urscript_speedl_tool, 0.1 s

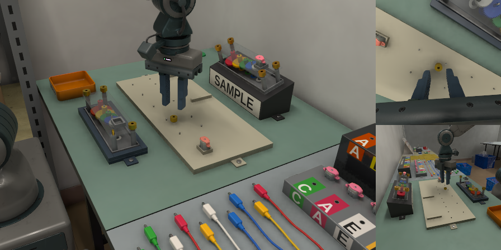R -26 392 727, 0 100 0, -89 0 46, 28. Camera 1275, 1 53 85, 100 -1 0

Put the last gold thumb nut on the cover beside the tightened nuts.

speedl(in_tool([-0.001, 0.000, 0.073, 0.00, 0.00, 0.00]), a=5)
rq_move(190)
